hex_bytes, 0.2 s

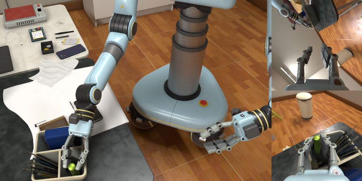R -194 724 432, -17 50 -85, -99 -7 16, 22. L 204 638 460, -92 33 -22, 39 82 -42, 30. Camera 852, 0 69 73, 100 0 0

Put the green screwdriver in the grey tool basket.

7CF7FF80F800800800E2B800800800800800800B59
